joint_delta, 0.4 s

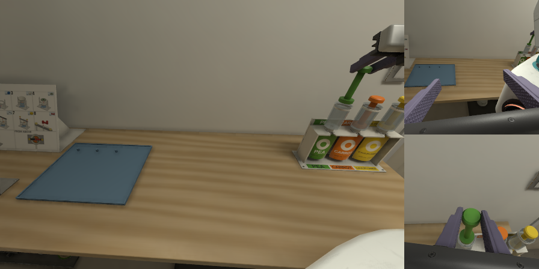R joints 128 105 -81 104 -121 90 27, 360 -711 1244, 60 -55 -58, -68 -74 0, 36. L joints 121 128 -36 130 -18 87 12, 150 273 1325, 68 -65 -34, -61 -76 25, 128. Torso joints 385. Base. Head -29 36. Camera 147 -42 1370, 71 -39 -59, -48 -87 0

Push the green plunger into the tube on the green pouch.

R504537454528491459514490 L498498502499500500501500 B500500500
